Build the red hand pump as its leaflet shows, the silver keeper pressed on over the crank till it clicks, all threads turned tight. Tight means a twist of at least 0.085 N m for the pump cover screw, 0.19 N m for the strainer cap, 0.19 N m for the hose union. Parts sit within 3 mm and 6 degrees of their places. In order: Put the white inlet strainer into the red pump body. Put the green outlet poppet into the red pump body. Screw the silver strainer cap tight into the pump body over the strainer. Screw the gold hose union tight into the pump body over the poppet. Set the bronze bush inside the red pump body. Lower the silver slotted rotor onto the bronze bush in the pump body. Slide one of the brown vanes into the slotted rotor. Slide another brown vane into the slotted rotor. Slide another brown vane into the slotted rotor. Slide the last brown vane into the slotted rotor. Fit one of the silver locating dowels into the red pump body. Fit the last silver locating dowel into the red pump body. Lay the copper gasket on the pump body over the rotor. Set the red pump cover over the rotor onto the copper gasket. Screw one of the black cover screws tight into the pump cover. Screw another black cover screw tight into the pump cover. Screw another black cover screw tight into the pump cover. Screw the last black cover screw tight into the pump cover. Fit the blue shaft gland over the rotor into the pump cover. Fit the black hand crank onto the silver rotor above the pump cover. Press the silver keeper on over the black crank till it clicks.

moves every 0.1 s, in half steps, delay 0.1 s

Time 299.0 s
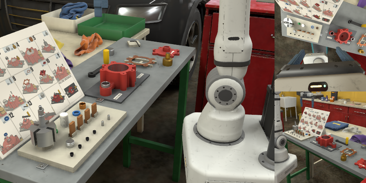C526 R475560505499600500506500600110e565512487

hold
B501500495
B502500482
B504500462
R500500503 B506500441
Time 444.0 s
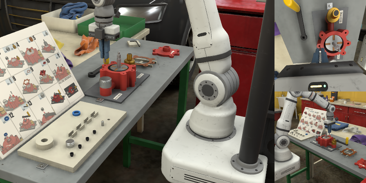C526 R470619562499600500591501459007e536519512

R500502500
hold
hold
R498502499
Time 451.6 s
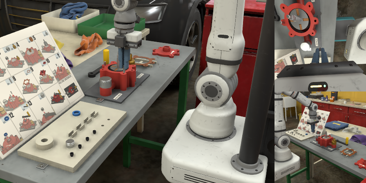C526 R491614530498600499593501463007e564512491

R526520594
R516528564503498499500
R510532537
R504524517
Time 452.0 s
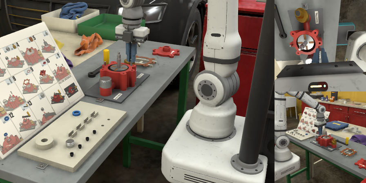C526 R496617549498600499593501464007e558513496

hold
hold
hold
R500502500
R500508500
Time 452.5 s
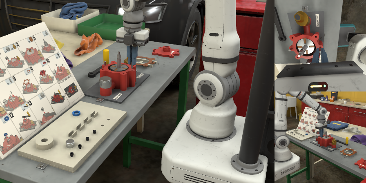C526 R497620551499600500593502464007e556513498

R500512500
R500512500
R500510500
R500512500
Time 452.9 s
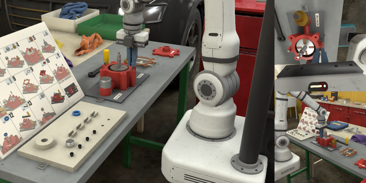C526 R497622551499600500593501464007e555513499

R500512500
R500512500
R500510500
hold
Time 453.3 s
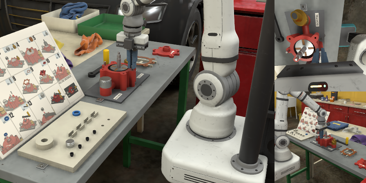C526 R497624551499600500593501464007e554513500

R500502500
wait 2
R500502500500500500510
R500502500500500500507
hold
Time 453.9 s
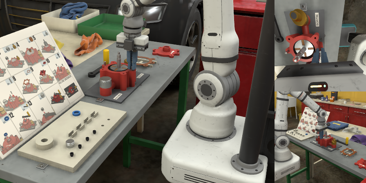C526 R497625551498600500593502464009e554513500

hold
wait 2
R501476503500500500529
R502456508
R512450531
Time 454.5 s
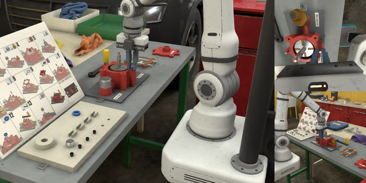C526 R497624551499600500593501464015e554513500

R522464556500502500500
R531486587
R538502606
R542516618501502498500
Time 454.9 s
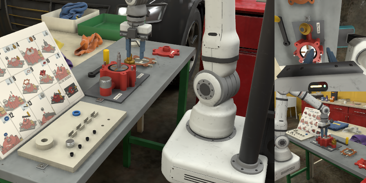C526 R501616562498600500593502463043e555513501

R544524619
R545530617501502498500
R543534616
R541540612501504498500
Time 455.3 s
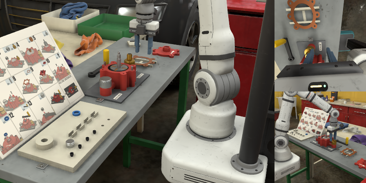C526 R509620585499600500593501462043e550516515

R538546606
R532554588
R524558567502502501500
R513554539
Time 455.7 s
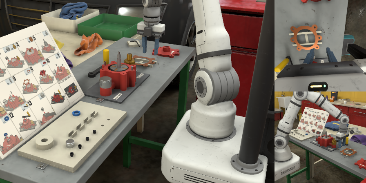C526 R517629606499600500592500461043e547523533

R507544519
R502526504
R502510501
hold
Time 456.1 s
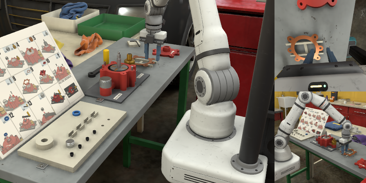C526 R519638612499600500592501460043e546527540

R500500500
hold
R497504501
R497512505
R497518505
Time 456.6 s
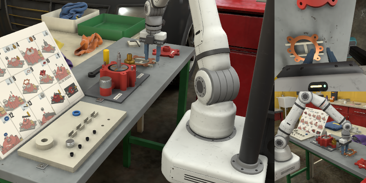C526 R519638612499600501592501460043e546527540

R498520503
R500514500
hold
hold
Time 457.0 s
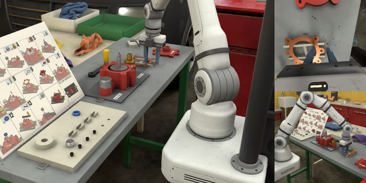C526 R518642612499600500592501460043e545529542

hold
R500500500500500500460
R500500500500500500460
R500500500500500500460
R500498500500500500463
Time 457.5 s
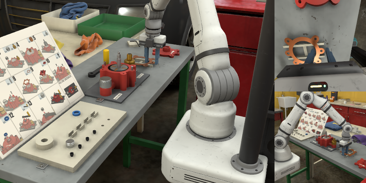C526 R518642612499600500592501460033e545529542

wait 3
R500500500
hold
hold
R499478497
R497454493
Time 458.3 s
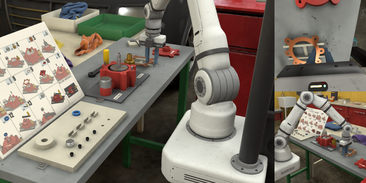C526 R518642612499600500592501460029e545529542

R490424478
R484412457
R475410430
R468420412500500500500
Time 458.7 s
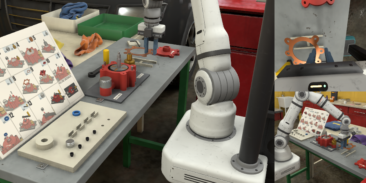C526 R516627606499600501592501460029e547524534

R462432399
R459440392
R458448389
R458452386
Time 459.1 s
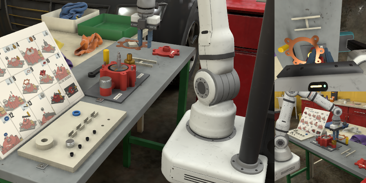C526 R508613586499600501592501460029e550516515

R457462384
R457472384
R461494393
R465516408
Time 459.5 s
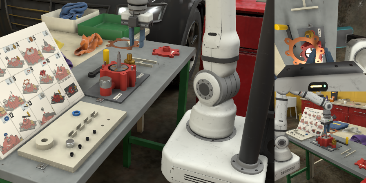C526 R500607563499600501592501460029e557513500

R477544439
R488562467
R496562488
R498548496
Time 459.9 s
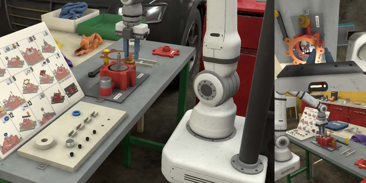C526 R496616552499600500592501460029e557513497

R498526499
R500510500
hold
hold
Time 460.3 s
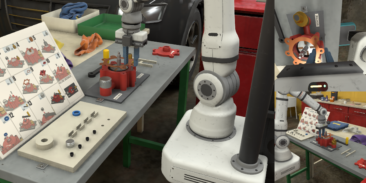C526 R496621552499600500592501460029e555513499

R500502500
R500506500
R502510501
R502510501
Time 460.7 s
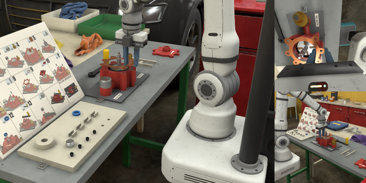C526 R496622552499600500592501460029e555513499

R500512500
R500512500
R500512500
R500510500
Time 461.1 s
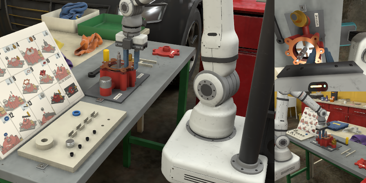C526 R496624552499600500592501460029e554513500

R501510498
hold
hold
hold
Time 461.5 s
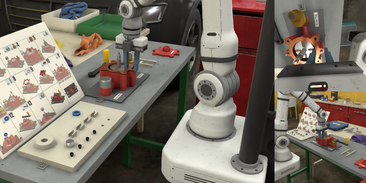C526 R496626552499600500592501460029e553514501

R500500500500500500510
R500500500500500500506
hold
hold
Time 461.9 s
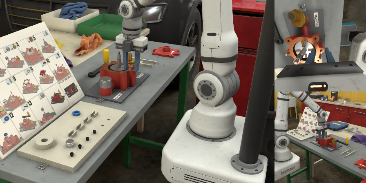C526 R496626552499600500592501460038e553514501

hold
hold
R499474502500500500515
R501448506
R511444528
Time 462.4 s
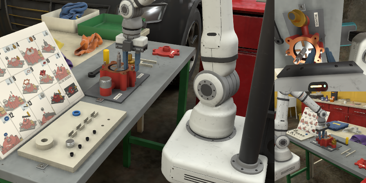C526 R496624552499600500592501460035e553513501

R523458554
R536478590
R547490614
R554500625
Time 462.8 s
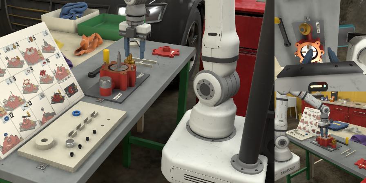C526 R500615562499600500592501460050e555513501

R553504627
R553506627
R553508627
R555512628
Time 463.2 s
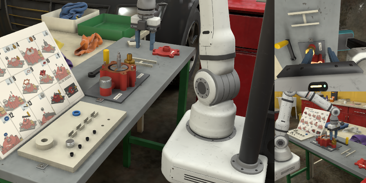C526 R511615587499600500592501460050e551516514

R552512629
R552512629
R553514627
R553518627
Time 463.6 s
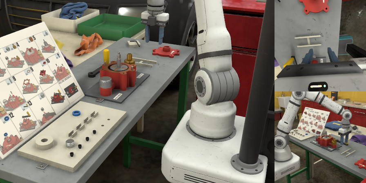C526 R521617612499600500592501460050e550522532

R553520627
R551524626
R550530621
R543540605
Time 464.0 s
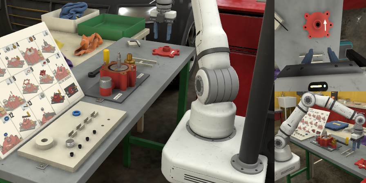C526 R532621638499600500592501460050e551534552

R534550582
R519552549
R508548521
R500530504
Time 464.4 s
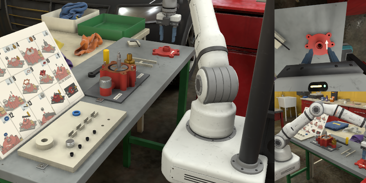C526 R539630655499600500592501460050e553547566

hold
hold
hold
R497514498
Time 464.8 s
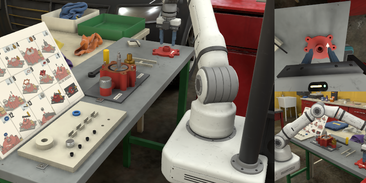C526 R539633655499600501592501460050e553548567

R495530497
R495536497
R498530499
R501518498
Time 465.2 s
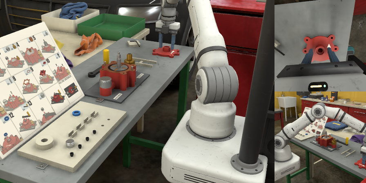C526 R538639655499600501592501460050e552549568

hold
R500500500
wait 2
R500500500500500500460
R500500500500500500460
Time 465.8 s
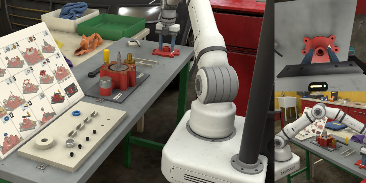C526 R538640655499600501592501460050e552550569

R500500500500500500460
R500498500500500500460
R500498500500500500490
R500498500500500500490
R500498500500500500490
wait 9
R494478491
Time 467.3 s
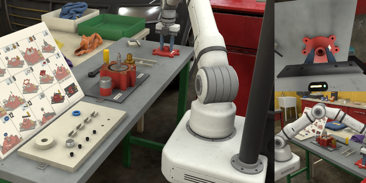C526 R538640655499600501592501460038e552550569

R486458477
R470438446
R454430415
R442430396
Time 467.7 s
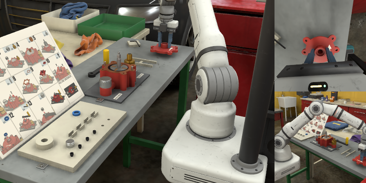C526 R534633648499600501592501460038e551545564

R436434387
R437438385
R435440384
R435440384
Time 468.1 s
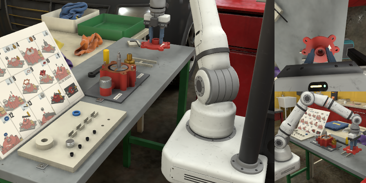C526 R522621625499600501592501460038e548530545

R435442384
R435442384
R434442383
R434444383
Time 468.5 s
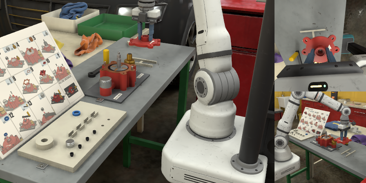C526 R509611602499600501592501460038e547520527

R434446383
R434448383
R434452383
R434462383
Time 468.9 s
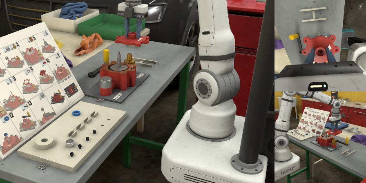C526 R495601579499600501592501460038e550515511

R438476391
R454504419
R473534453
R489548479
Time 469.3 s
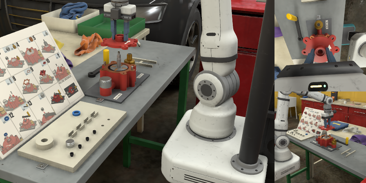C526 R485600560499600501592501460038e552514502

R497544493
R499524497
hold
hold
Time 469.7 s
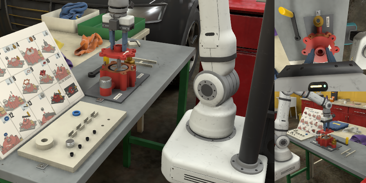C526 R484608558499600500592501460038e550514503

hold
R503496499
R503500499
R504502498
R501504498
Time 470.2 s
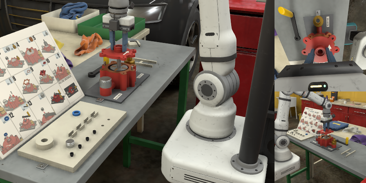C526 R484609558499600500592501460038e550514503

R501506498
R500508500
R500508500
R500506500
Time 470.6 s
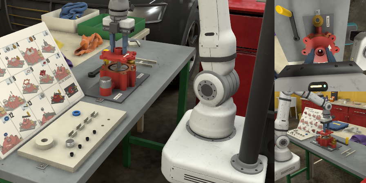C526 R484611558499600500592501460038e549514504

R503506499
R503508499
R501508498
R500508500
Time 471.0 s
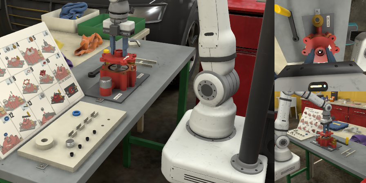C526 R484613558499600500592501460038e548514504

R501508498
R500506500
R501506498
R503506499
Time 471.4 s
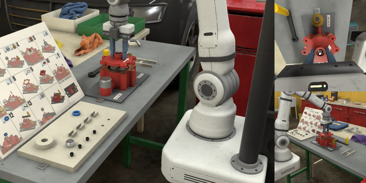C526 R484616558499600500592501460038e547515505

R502508501
R501506498
R501508498
R501508498
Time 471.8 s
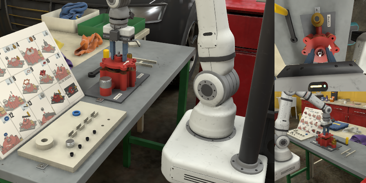C526 R484618558499600500592501460038e547515506

R503508499
R503506499
R501506498
R501504498
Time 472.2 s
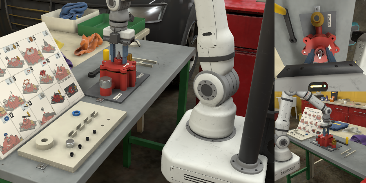C526 R484621558499600500592501460038e546515506

hold
hold
R503498499500500500510
R503498499500500500505
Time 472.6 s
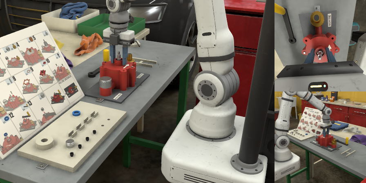C526 R484622558499600500592501460038e545515507

hold
R500500500
hold
hold
hold
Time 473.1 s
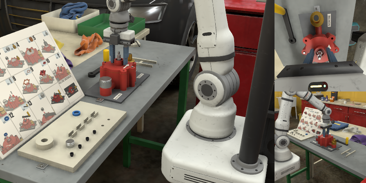C526 R484622558499600500592501460043e545515507

hold
hold
R500502500
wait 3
R500472500
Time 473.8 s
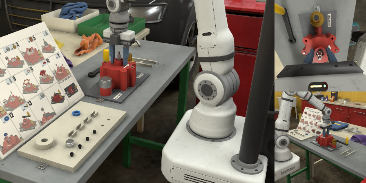C526 R484622558499600500592501460043e545515507

R500444500500498500500
R499416494500494500500
R498410485500488500500
R491424457500474500500
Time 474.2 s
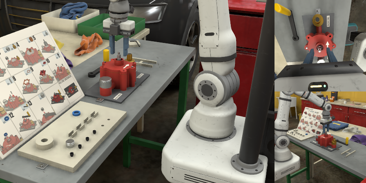C526 R484610557499600500593501462043e549514504

R489452427500462500500
R485486396498450499500
R483508379498444499500
R482524371500440500500
